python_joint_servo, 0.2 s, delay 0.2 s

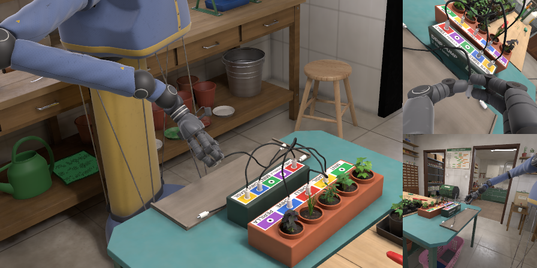R joints 23 85 -52 126 -19 -42 162, 665 -499 925, 71 -3 -70, 30 -89 34, 3, tips 0 -15 159, 15 9 160, -15 14 160. Torso joints 792. Base. Camera 1500 -1843 1878, -49 73 -47, 85 52 -7
arm.servo_j([0.397, 1.481, -0.914, 2.205, -0.339, -0.724, 2.831])
arm.gripper.move(0.003)
arm.move_thumb(0.000, -0.015, 0.159)
arm.move_index(0.015, 0.009, 0.160)
arm.move_middle(-0.015, 0.014, 0.160)
torso.move(0.792)
base.move(0.000, 0.000, 0.000)

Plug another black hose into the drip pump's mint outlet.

arm.servo_j([0.304, 1.382, -1.050, 2.201, 0.389, -0.824, 2.476])
arm.gripper.move(0.000)
arm.move_thumb(0.000, 0.007, 0.143)
arm.move_index(0.015, -0.009, 0.148)
arm.move_middle(-0.015, -0.005, 0.149)
torso.move(0.791)
